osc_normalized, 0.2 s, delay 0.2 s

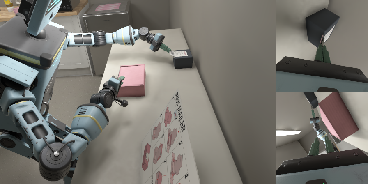R 455 -24 967, 38 92 -13, -37 2 -93, 20. L 753 335 934, 69 -61 -38, 47 -3 88, 0. Base. Camera 542 -958 1537, -1 82 -57, 99 -5 -9

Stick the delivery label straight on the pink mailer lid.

[0.000, 0.000, 0.000, 0.000, 0.000, 0.000, 0.63, 0.049, -0.002, 0.139, 0.000, 0.000, 0.000, 1.00, 0.000, 0.000, 0.000]
